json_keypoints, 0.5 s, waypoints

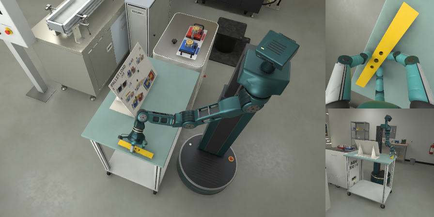R 363 -508 867, 13 -1 -99, -99 5 -13, 38, tips 0 -30 152, 23 13 151, -22 13 151. Base. Camera 836 -226 2128, -53 -15 -83, -35 94 5
{"arm": {"points": [346.8, -507.4, 985.8, 391.8, -509.6, 870.8, 334.2, -506.9, 862.9], "thumb": [0.0, -29.9, 152.2], "index": [22.7, 13.1, 151.1], "middle": [-22.5, 13.0, 150.9]}, "base": [0.0, 0.0, 0.000]}

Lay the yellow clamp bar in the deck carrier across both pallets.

{"arm": {"points": [348.4, -507.2, 986.7, 384.5, -509.4, 870.6, 344.8, -507.2, 865.1], "thumb": [0.0, -20.3, 149.4], "index": [13.7, 8.1, 148.1], "middle": [-14.8, 8.3, 148.3]}, "base": [0.0, 0.0, 0.001]}
